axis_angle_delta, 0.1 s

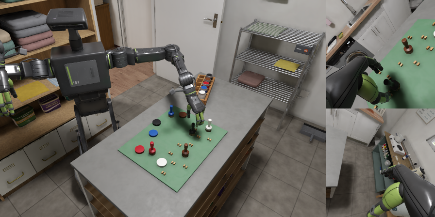R 412 -271 380, 0 0 -100, 100 0 0, 96, tips 15 -12 123, 21 106 124, 4 106 125, -13 107 122, -28 104 102. L 474 512 114, 0 0 -100, -97 -25 0, 61, tips 15 -9 125, 24 -85 126, 6 -85 125, -10 -40 66, -21 -39 59. Base. Camera 1272 53 908, -74 26 -62, 34 94 0

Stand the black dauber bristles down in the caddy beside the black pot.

right position: 0.0 0.0 0.0; rotation: 0.45 -0.89 0.02 0.1
left position: 0.1 0.0 -0.1; rotation: -0.17 -0.98 -0.09 0.1; gripper: 6.1; thumb: 0.0 0.0 0.0; index: 0.0 0.0 0.0; middle: 0.0 0.0 0.0; ring: 0.0 0.0 0.0; little: -0.1 0.0 0.0
base: 0.0 0.0 0.0
